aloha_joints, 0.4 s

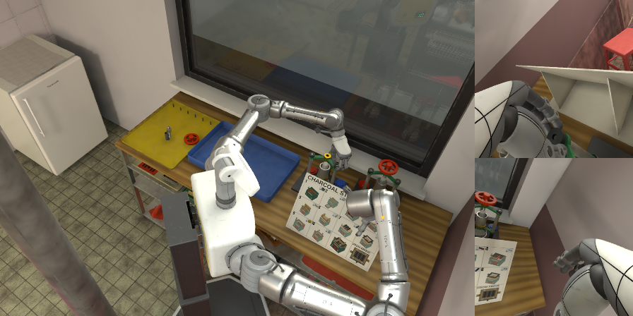R joints 81 66 -40 116 -104 101 -117, 532 -176 1255, 0 0 -100, 100 0 0, 104, tips 9 -10 133, 25 112 135, 6 113 135, -11 113 131. L joints 64 67 -56 93 114 -67 -49, 655 288 1037, 0 0 -100, -14 99 0, 20, tips 16 -32 134, 25 -68 135, 6 -70 135, -11 -45 62. Torso joints 775. Base. Camera -107 -751 2407, 18 65 -74, 96 -27 -1
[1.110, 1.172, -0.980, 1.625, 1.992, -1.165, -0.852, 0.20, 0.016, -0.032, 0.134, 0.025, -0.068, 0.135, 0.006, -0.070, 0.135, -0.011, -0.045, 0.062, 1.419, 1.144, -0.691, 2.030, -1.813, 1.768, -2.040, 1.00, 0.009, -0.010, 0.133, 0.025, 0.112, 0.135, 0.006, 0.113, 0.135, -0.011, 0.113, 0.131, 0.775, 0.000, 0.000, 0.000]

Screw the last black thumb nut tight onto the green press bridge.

[1.232, 0.934, -0.979, 1.254, 2.100, -1.734, -1.596, 0.06, 0.016, -0.041, 0.132, 0.025, -0.066, 0.134, 0.006, -0.067, 0.134, -0.011, -0.046, 0.060, 1.419, 1.147, -0.689, 2.031, -1.810, 1.768, -2.041, 1.00, 0.009, -0.010, 0.133, 0.025, 0.112, 0.135, 0.007, 0.113, 0.135, -0.011, 0.113, 0.131, 0.774, 0.000, 0.000, 0.000]
